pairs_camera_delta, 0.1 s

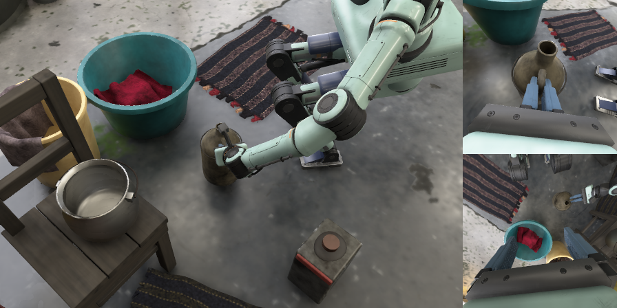R -32 -495 1006, -1 60 80, 5 80 -60, 94. L -20 -19 1241, -21 -20 96, 97 -20 17, 14. Camera 1218, 1 -60 -80

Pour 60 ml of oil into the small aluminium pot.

R: position x=+0 y=+0 z=+0 | L: position x=+1 y=-2 z=-8 rotation rx=+0.5 ry=-0.1 rz=-0.2 grip=-14
